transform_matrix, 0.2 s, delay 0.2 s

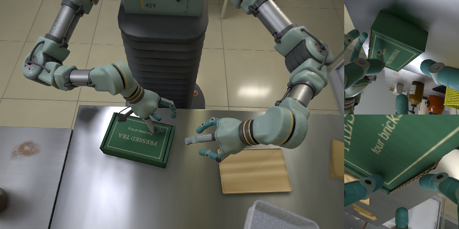R 456 23 74, 12 54 -83, -99 11 -7, 50, tips 0 -33 147, 29 16 146, -28 17 147. L 560 124 171, -11 -66 -74, 69 49 -54, 53, tips 0 34 146, 30 -17 147, -30 -17 146. Base. Camera 791 48 789, -45 0 -89, -4 100 2
right matrix: -0.053 -0.991 0.120 0.456 -0.832 0.111 0.544 0.023 -0.553 -0.071 -0.830 0.074; gripper: 0.050; thumb: 0.000 -0.033 0.147; index: 0.029 0.016 0.146; middle: -0.028 0.017 0.147
left matrix: -0.717 0.688 -0.110 0.560 0.571 0.489 -0.660 0.124 -0.400 -0.536 -0.743 0.171; gripper: 0.053; thumb: 0.000 0.034 0.146; index: 0.030 -0.017 0.147; middle: -0.030 -0.017 0.146
base: 0.000 0.000 0.000

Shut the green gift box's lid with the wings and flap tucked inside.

right matrix: -0.062 -0.992 0.107 0.455 -0.833 0.111 0.542 0.023 -0.549 -0.056 -0.834 0.079; gripper: 0.053; thumb: 0.000 -0.035 0.146; index: 0.031 0.017 0.146; middle: -0.031 0.018 0.146
left matrix: -0.717 0.688 -0.110 0.561 0.571 0.489 -0.660 0.123 -0.400 -0.536 -0.743 0.170
